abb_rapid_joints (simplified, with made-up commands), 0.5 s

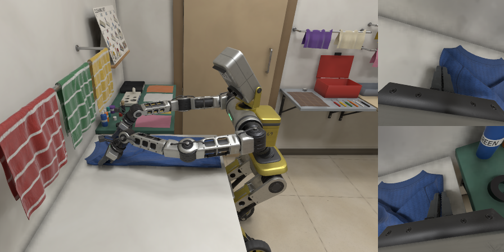R joints 83 6 -73 35 53 -57 35, 748 -110 800, 66 3 -75, -2 -100 -5, 5. L joints 82 8 -68 34 53 -54 28, 757 137 799, 68 -5 -73, -2 -100 5, 2. Torso joints 218. Base. Camera 398 1110 1526, -6 -88 -48, -100 5 2
T_ROB_R: MoveAbsJ [83.1,5.8,-72.6,35.1,52.5,-56.6,35.3], v10, fine, tool0;
T_ROB_R: g_MoveTo 5.4;
T_ROB_L: MoveAbsJ [81.7,8.1,-68.3,33.9,52.6,-54.2,27.8], v10, fine, tool0;
T_ROB_L: g_MoveTo 1.9;
Set_torso [218.4];
Set_base [0.0,0.0,0.0];

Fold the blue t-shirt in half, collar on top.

T_ROB_R: MoveAbsJ [87.3,10.1,-75.3,44.4,54.2,-61.9,40.1], v100, fine, tool0;
T_ROB_R: g_MoveTo 0.4;
T_ROB_L: MoveAbsJ [85.3,11.1,-67.1,40.8,52.6,-61.6,30.1], v100, fine, tool0;
T_ROB_L: g_MoveTo 0.3;
Set_torso [217.3];
